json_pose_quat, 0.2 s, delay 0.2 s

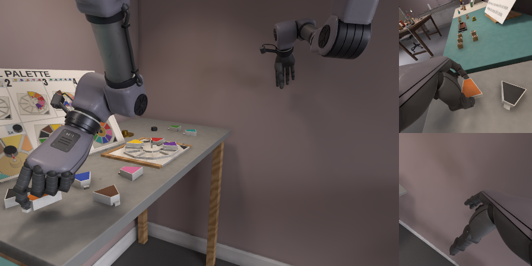R 505 -191 241, 0 -17 -99, 98 -22 4, 96, tips 15 -12 123, 26 105 124, 5 106 125, -16 106 122, -40 102 103. L -158 414 47, 6 30 -95, 100 -9 4, 27, tips 14 -17 124, 23 -75 125, 5 -44 67, -11 -40 59, -27 -37 54. Base. Camera -554 112 286, 97 3 -25, 4 -100 5
{"right": {"position": [0.505, -0.191, 0.241], "rotation": [0.065, 0.779, 0.622, -0.052], "gripper": 0.096, "thumb": [0.015, -0.012, 0.123], "index": [0.026, 0.105, 0.124], "middle": [0.005, 0.106, 0.125], "ring": [-0.016, 0.106, 0.122], "little": [-0.040, 0.102, 0.103]}, "left": {"position": [-0.158, 0.414, 0.047], "rotation": [0.091, -0.727, -0.669, -0.126], "gripper": 0.027, "thumb": [0.014, -0.017, 0.124], "index": [0.023, -0.075, 0.125], "middle": [0.005, -0.044, 0.067], "ring": [-0.011, -0.040, 0.059], "little": [-0.027, -0.037, 0.054]}, "base": [0.000, 0.000, 0.000]}

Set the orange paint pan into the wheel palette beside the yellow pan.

{"left": {"position": [-0.097, 0.403, 0.077], "rotation": [0.088, -0.687, -0.710, -0.128], "gripper": 0.012, "thumb": [0.016, -0.029, 0.122], "index": [0.022, -0.064, 0.123], "middle": [0.005, -0.044, 0.063], "ring": [-0.011, -0.041, 0.057], "little": [-0.027, -0.039, 0.052]}}
